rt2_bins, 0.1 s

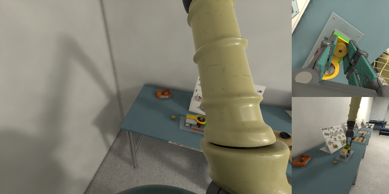R 412 -637 111, 1 0 -100, -92 40 -1, 24. Base. Camera 130 -34 698, 71 -30 -63, -39 -92 0

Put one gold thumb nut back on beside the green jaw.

0 128 127 128 128 128 84 211 128 128 128
